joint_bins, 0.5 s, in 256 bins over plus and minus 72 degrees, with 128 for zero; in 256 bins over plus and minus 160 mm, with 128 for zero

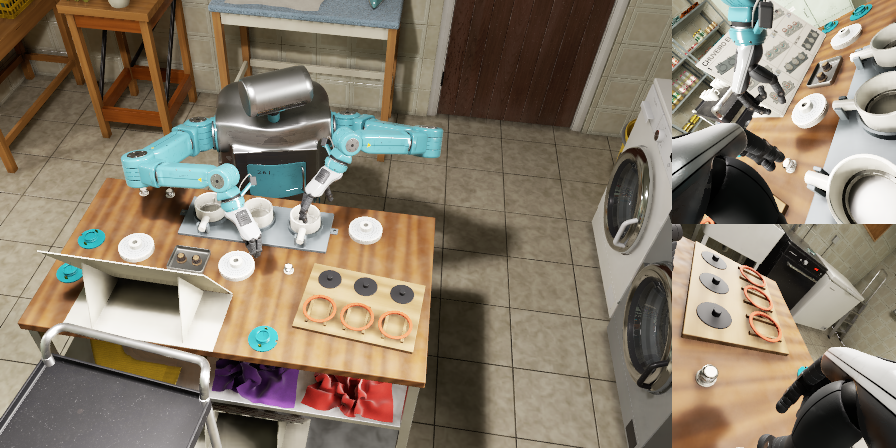R joints 129 33 -86 99 83 -73 43, 618 -81 104, -1 0 -100, 89 45 -1, 15, tips 16 26 124, 16 68 124, 6 44 74. L joints 134 50 -80 121 100 -72 29, 496 110 133, 0 -1 -100, -66 75 -1, 96, tips 15 11 123, 21 -105 125, 4 -105 125. Torso joints 83. Base. Camera 1805 5 1418, -69 9 -72, 10 99 2

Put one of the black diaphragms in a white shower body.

124 92 124 97 120 133 134 45 127 126 129 127 130 129 128 129 128 126 147 127 110 130 121 105 255 128 128 128 128 128 128 128 128 128 128 128 128 128
